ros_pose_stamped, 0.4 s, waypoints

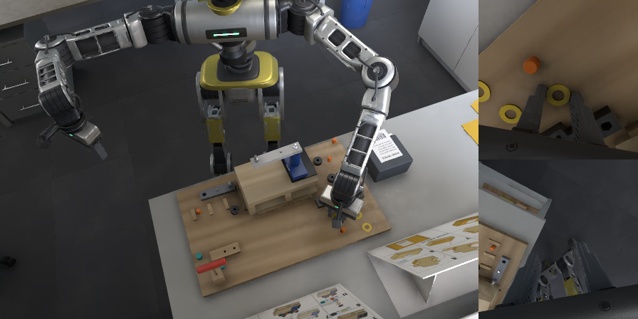R 430 -367 303, 0 0 -100, -50 -87 0, 44. L 518 314 32, 1 0 -100, -51 -86 0, 30. Base. Camera 980 135 1109, -53 -10 -84, -3 99 -10
right_pose: {position: {x: 0.4297, y: -0.3668, z: 0.3029}, orientation: {x: 0.966, y: -0.257, z: 0.001, w: 0.001}}
right_gripper: {position: 0.0442}
left_pose: {position: {x: 0.5177, y: 0.3142, z: 0.0322}, orientation: {x: -0.964, y: 0.264, z: -0.006, w: 0.001}}
left_gripper: {position: 0.0297}
base: {forward: 0.0000, left: 0.0000, turn_left: 0.000}

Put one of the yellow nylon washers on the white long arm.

left_pose: {position: {x: 0.5177, y: 0.3142, z: 0.0382}, orientation: {x: -0.964, y: 0.264, z: -0.006, w: 0.001}}
left_gripper: {position: 0.0243}
